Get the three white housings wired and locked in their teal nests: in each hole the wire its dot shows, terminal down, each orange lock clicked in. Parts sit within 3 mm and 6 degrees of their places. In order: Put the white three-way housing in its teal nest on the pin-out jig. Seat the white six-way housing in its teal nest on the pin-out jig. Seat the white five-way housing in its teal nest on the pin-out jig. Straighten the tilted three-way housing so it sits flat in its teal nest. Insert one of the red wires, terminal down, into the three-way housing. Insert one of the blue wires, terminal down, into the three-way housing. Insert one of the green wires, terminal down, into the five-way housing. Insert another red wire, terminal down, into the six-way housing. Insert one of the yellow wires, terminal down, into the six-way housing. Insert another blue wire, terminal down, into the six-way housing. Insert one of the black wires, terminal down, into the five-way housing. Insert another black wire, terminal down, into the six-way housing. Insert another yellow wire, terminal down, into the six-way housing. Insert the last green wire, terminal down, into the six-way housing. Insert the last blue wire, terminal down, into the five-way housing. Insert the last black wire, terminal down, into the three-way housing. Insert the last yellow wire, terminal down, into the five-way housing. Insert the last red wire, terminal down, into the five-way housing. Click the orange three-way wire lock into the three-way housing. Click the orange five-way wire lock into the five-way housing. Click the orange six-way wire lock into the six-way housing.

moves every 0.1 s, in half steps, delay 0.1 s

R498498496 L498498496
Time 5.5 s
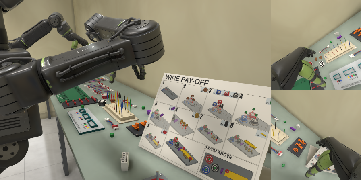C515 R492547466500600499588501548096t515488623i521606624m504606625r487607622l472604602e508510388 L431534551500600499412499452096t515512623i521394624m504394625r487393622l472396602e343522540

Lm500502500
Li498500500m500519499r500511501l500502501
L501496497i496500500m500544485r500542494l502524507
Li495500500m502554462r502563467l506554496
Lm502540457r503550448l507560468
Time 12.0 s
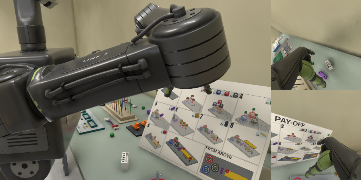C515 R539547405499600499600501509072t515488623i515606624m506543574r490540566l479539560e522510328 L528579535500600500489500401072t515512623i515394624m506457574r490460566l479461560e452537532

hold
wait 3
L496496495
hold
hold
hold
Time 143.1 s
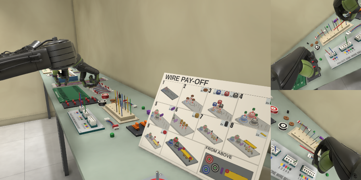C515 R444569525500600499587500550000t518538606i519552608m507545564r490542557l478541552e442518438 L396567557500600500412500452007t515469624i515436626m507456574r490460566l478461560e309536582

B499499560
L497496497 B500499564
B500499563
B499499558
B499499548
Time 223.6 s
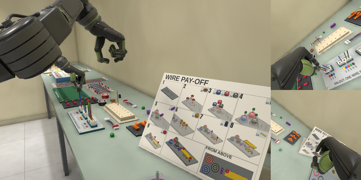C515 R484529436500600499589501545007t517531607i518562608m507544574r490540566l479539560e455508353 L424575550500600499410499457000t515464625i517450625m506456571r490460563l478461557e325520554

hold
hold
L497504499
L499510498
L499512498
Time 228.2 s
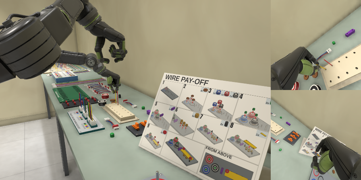C515 R484529436500600499589501545007t517531607i518562608m507544574r490540566l479539560e455508353 L469585570506600502410507458000t515463625i517447626m506456574r490460566l479461559e370525546

L497474499t500497499m500500497
L498454496r500499498
L495448493
L488450487
L478462477e479472506
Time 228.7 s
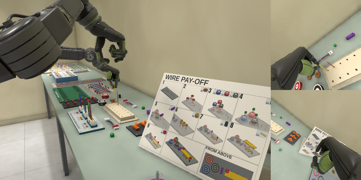C515 R484529436500600499589501545007t517531607i518562608m507544574r490540566l479539560e455508353 L468575569506600502410507458000t515463624i517448626m506456571r490459563l479461557e367520547

L467474466e467470509
L454484450
L439492434
L424496419
L412498411
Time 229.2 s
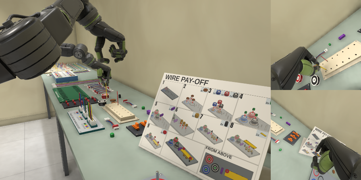C515 R484529436500600499589501545007t517531607i518562608m507544574r490540566l479539560e455508353 L454572554507600502410507458000t515463624i517448626m506456571r490459563l479461557e352514551

L411500409e435496511
L418504415e445496507
L432510435
L447514459
L462514476
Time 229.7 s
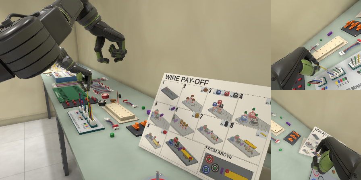C515 R484529436500600499589501545007t517531607i518562608m507544574r490540566l479539560e455508353 L434574536507600502410507458000t515463624i517448626m506456571r490459563l479461557e337515553

L475512486
L486506493
hold
hold
L499496498500498500500
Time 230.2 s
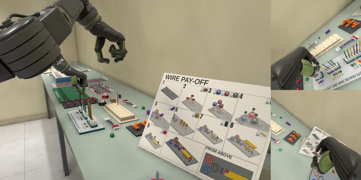C515 R484529436500600499589501545007t517531607i518562608m507544574r490540566l479539560e455508353 L430575534506600502410507458000t515463624i517448626m506456571r490459563l479461557e334516554

hold
L499498498
hold
hold
hold
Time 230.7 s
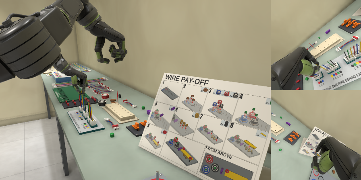C515 R484529436500600499589501545007t517531607i518562608m507544574r490540566l479539560e455508353 L430575534506600502410507457000t515463624i517448626m506456571r490459563l479461557e335516554

L499500498
hold
hold
hold
L500498500502500499500
L500500500503500497500
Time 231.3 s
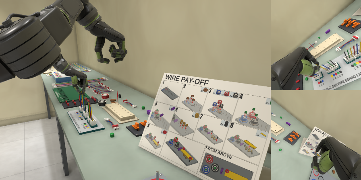C515 R484529436500600499589501545007t517531607i518562608m507544574r490540566l479539560e455508353 L430576534507600502410507457000t515463624i517448626m506456571r490459563l479461557e335516554

L499502498
L497504499
L499508498
L499512498
hold
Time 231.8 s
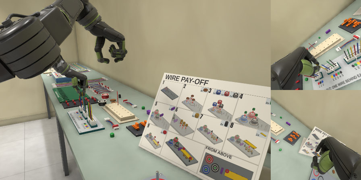C515 R484529436500600499589501545007t517531607i518562608m507544574r490540566l479539560e455508353 L431578534508600503410508457000t515463624i517448626m506456571r490459563l479461557e335518554

hold
hold
hold
hold
hold
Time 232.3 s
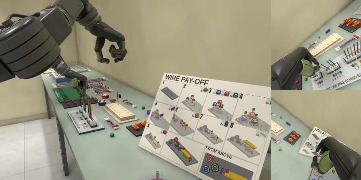C515 R484529436500600499589501545007t517531607i518562608m507544574r490540566l479539560e455508353 L431578534508600503410508457000t515463624i517448626m506456571r490459563l479461557e335518554

L499496498
hold
hold
hold
hold
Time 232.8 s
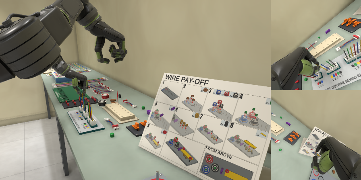C515 R484529436500600499589501545007t517531607i518562608m507544574r490540566l479539560e455508353 L431578534508600503410508457000t515463624i517448626m506456571r490459563l479461557e335518554

hold
L497512499t501498499i500502499
L497524499t500499500i500501500
L497520499t500502500i500498500
L499510498t500504500i500496500
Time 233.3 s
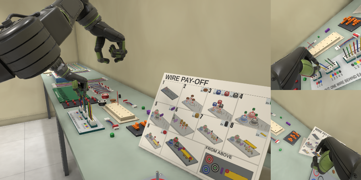C515 R484529436500600499589501545007t517531607i518562608m507544574r490540566l479539560e455508353 L431582534508600503410508457000t515464625i517447626m506456571r490459563l479461557e336519554

L499498498t500507500i499492500
L499488498i499491500m500500502r500500502l500500501
L499470498t500502500l500500502e497482497
L500456500t500499500i499497500m500500502
L509460505m500500502r500501501
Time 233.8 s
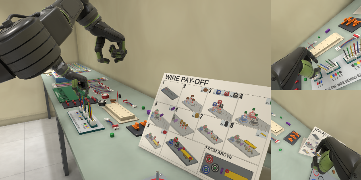C515 R484529436500600499589501545007t517531607i518562608m507544574r490540566l479539560e455508353 L431577534508600503410508457007t515469625i516438626m506456573r490459565l478461559e335517554

L524468516r500501501
L543480530
L560488542
L580496554e563490491
L592498562498502501500e578492485
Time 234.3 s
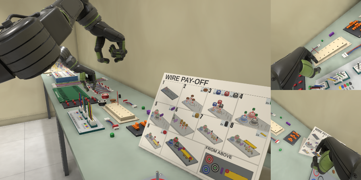C515 R484529436500600499589501545007t517531607i518562608m507544574r490540566l479539560e455508353 L445573544507600503410508457007t515468625i515437626m506456574r490460566l478461559e345514552

L595498565e585498481
L590498563
L575500552
L560506540
L543514530
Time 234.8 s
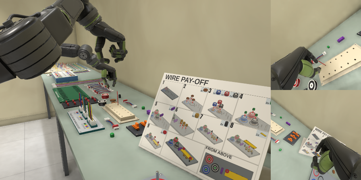C515 R484529436500600499589501545007t517531607i518562608m507544574r490540566l479539560e455508353 L468574559507600501410507458007t515468625i515437626m506456574r490460566l478461559e366516546

L531522522
L516532513
L507540506
L501538502
L498530501e507510497
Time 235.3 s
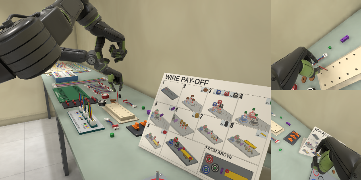C515 R484529436500600499589501545007t517531607i518562608m507544574r490540566l479539560e455508353 L473583562507600502410507458007t515468625i515437626m506456574r490460566l478461559e372522544

L497516499500500500500
hold
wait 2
Lt500495500i501506500
L499498498
Lt500495500i501507500
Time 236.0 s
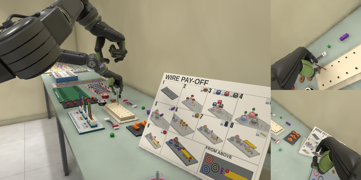C515 R484529436500600499589501545007t517531607i518562608m507544574r490540566l479539560e455508353 L473585562507600502410507458003t515466625i516440626m506456574r490460566l478461559e372523544

Lt500495500i501507500
Lt500495500i501506500
Lt500495500
Lt500497498i500505498m500500499
Lm500500498r500499498l500500499
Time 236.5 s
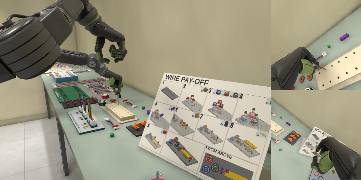C515 R484529436500600499589501545007t517531607i518562608m507544574r490540566l479539560e455508353 L473585562507600502410507458000t515462625i517447626m506456574r490460566l478461559e373523544

Li500502499m500500497l500500498
Lr500499498
hold
L497484497
L497464497
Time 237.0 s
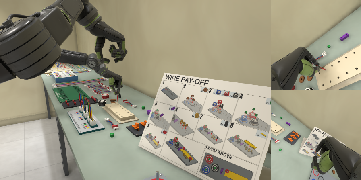C515 R484529436500600499589501545007t517531607i518562608m507544574r490540566l479539560e455508353 L473585562507600502410507458000t515464624i517450625m506456571r490459563l478461557e372522544

L497450497
L493448494
L485456484
L474466474t502494499m500500499r500500499l501500499
L458478461e464474512
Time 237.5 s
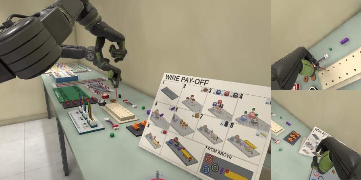C515 R484529436500600499589501545007t517531607i518562608m507544574r490540566l479539560e455508353 L471574560507600502410507458000t515464624i517450625m506456571r490459563l478461557e368517546

L444488447e450474516
L428494434e440480518
L416498422e436484517
L409500414
L410502416
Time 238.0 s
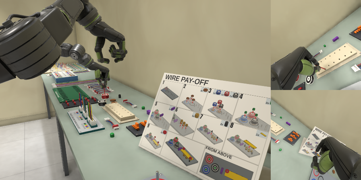C515 R484529436500600500589501545007t517531607i518562608m507544574r490540566l479539560e455508353 L453572543507600502410508458000t516464625i517450625m506456570r490459563l479461556e350511551

L422506430
L440510453
L457514470e479502502
L471514482
L483506490501500502500
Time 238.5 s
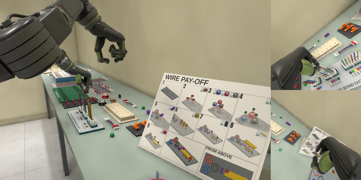C515 R484529436500600499589501545007t517531607i518562608m507544574r490540566l479539560e455508353 L435574529507600502410508458000t516464625i517450625m506456570r490459563l479461556e341513552

L491502495
hold
hold
hold
L497500499498500505500
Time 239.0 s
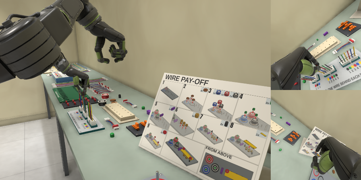C515 R484529436500600499589501545007t517531607i518562608m507544574r490540566l479539560e455508353 L434575528507600502410507458000t516464625i517450625m506456570r490459563l479461556e341513552

L497502499495500509500
hold
hold
hold
L497502499
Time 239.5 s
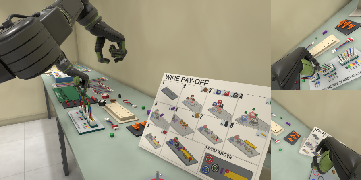C515 R484529436500600499589501545007t517531607i518562608m507544574r490540566l479539560e455508353 L434576528503600500409502458000t516464625i517450625m506456570r490459563l479461556e342513552

L497506499
L499510498
L499510498
L497506499
L497502499
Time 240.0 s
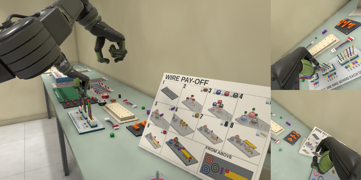C515 R484529436500600499589501545007t517531607i518562608m507544574r490540566l479539560e455508353 L434578528503600500410502458000t516464625i517450625m506456570r490459563l479461556e342514552

hold
hold
L499510498t500496499
L500522500t500499500
L500520500t500501500i500499500
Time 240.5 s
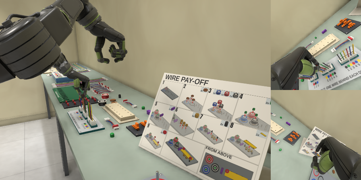C515 R484529436500600499589501545007t517531607i518562608m507544574r490540566l479539560e455508353 L433580528503600500409502458000t515464625i517450625m506456570r490459563l479461556e343515553

L497510499t500503500i499496501
L497498499t500504500i499494502
L497486499t500515499i497477500m500500502r500500502l500500501
L499468498t500518499i498471500m500500503l500500502
L499454498t500510499i499482499r500500502
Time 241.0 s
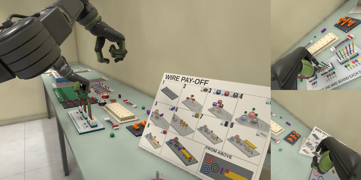C515 R484529436500600499589501545007t517531607i518562608m507544574r490540566l479539560e455508353 L433581528503600500410502458013t515475625i515438626m506456571r490459564l479461557e342515553

L499448498m500500502r500500502l500500502e495472493
L497448499i500501500e495474493
L498460496t500499500r500501501
L499476498
hold
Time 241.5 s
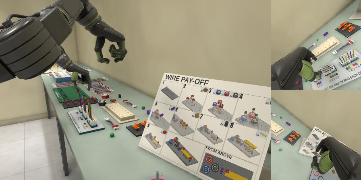C515 R484529436500600499589501545007t517531607i518562608m507544574r490540566l479539560e455508353 L433569528503600500410502458026t515481624i515425626m506456574r490460566l478461559e341510552

hold
hold
hold
hold
L497496499 B505501500
B515504499
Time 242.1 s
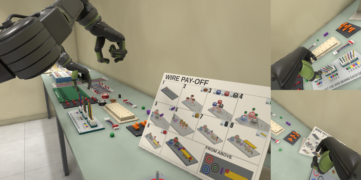C515 R484529436500600500589500545007t517531607i518562608m507544574r490540566l479539560e456508354 L434568528503600500410503458025t515481624i515425626m506456574r490460566l479461559e341510552

B525507498
B535510498
B543512498
B549514497
B553515496
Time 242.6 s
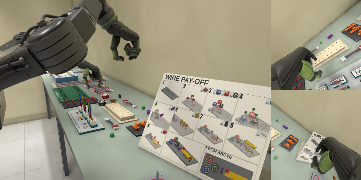C515 R500529449500600499590501544007t517531607i518562608m507544574r490540566l479539560e471508367 L450568542503600500409502458025t515481624i515425626m506456574r490460566l479461559e358510566

B555515496
B554515497
B553515497
B550514497
B544512497
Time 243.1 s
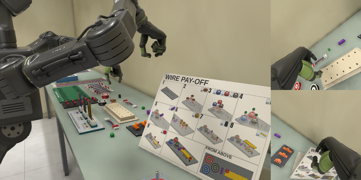C515 R523529468500600499590501543007t517531607i518562608m507544574r490540566l479539560e493508386 L475569562502600500409502460025t515481624i515425626m506456574r490460566l479461559e382510587

L497496497500500500500 B536510498
B528508499
L495496493 B518505499
B509502499
hold
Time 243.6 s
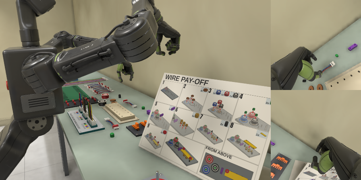C515 R534529477500600499591501542007t517531607i518562608m507544574r490540566l479539560e503508395 L486569571502600500408502460025t515481624i515425626m506456574r490460566l479461559e393510596

hold
hold
hold
hold
hold
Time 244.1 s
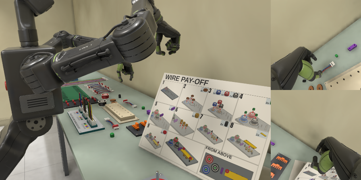C515 R533529476500600499591501542007t517531607i518562608m507544574r490540566l479539560e503508395 L486569570502600500408502460025t515481624i515425626m506456574r490460566l479461559e394510596

hold
hold
L503504471
L512512439500504500500
L517520415496520502500
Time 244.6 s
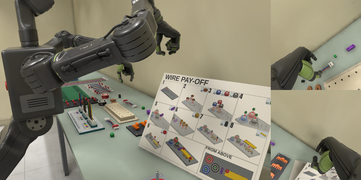C515 R533529476500600499591500542007t517531607i518562608m507544574r490540566l479539560e503508395 L487570564503600500408502461025t515481624i515425626m506456574r490460566l479461559e398509595

L519524399493538503500e551498488
L519522399491550504500e549498487
R497498499 L517522404489558505500e547506487
L519520408487562505500e549512487
L519520408487564505500e554518484
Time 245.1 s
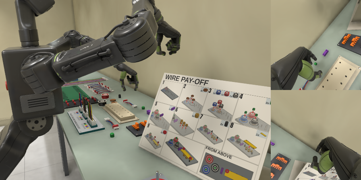C515 R533529476500600499591501542007t517531607i518562608m507544574r490540566l479539560e503508395 L492577537495599491400496508025t515481624i515425626m506456574r490460566l479461559e412510592

L519522408487564505500e563526479
L519522408487562505500e569536474
L520522406487562505500e572550471
L521522407486562503500e574558464
L519524408487562505500
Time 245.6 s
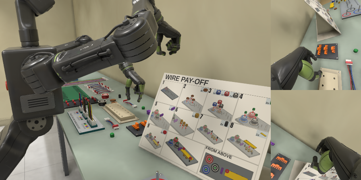C515 R534529476500600499591501542007t517531607i518562608m507544574r490540566l479539560e503508395 L497583511482597486423495563025t515481624i515425626m506456574r490460566l479461559e432521583

L517522409487560505500
L516524407488554503500
L514526412492542501500
L510524433496524500500
L505522459497508499500e526518463
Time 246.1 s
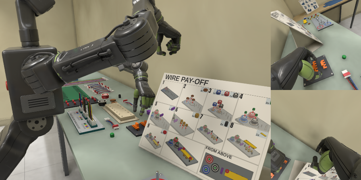C515 R534529476500600500591501542007t517531607i518562608m507544574r490540566l479539560e503508395 L501590487472595487457500590025t515481624i515425626m506456574r490460566l479461559e449536566

L502524484e512510482
L499524498500500500500
L497514503
hold
L498498501
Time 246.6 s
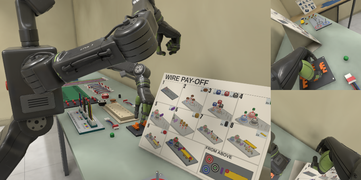C515 R534529476500600500591501542007t517531607i518562608m507544574r490540566l479539560e503508395 L502595485472595487458500591025t515481624i515425626m506456574r490460566l479461559e451538563

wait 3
L497498503
hold
L496498502
hold
hold
